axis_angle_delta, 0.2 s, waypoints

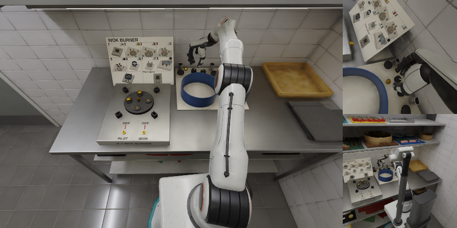R 867 -95 129, 0 0 -100, 83 56 -1, 36, tips 21 38 177, 34 94 178, 9 95 178, -14 57 94, -30 56 85. Base. Camera 17 149 711, 60 -6 -80, -10 -100 0

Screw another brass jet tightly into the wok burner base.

position: 0.8 0.3 -3.7; rotation: 0.10 0.01 0.99 5.0; thumb: 0.0 0.1 -0.1; index: 0.0 0.0 0.0; middle: 0.0 0.0 0.0; ring: 0.0 0.0 0.0; little: 0.0 0.0 0.0
base: 0.0 0.0 0.0
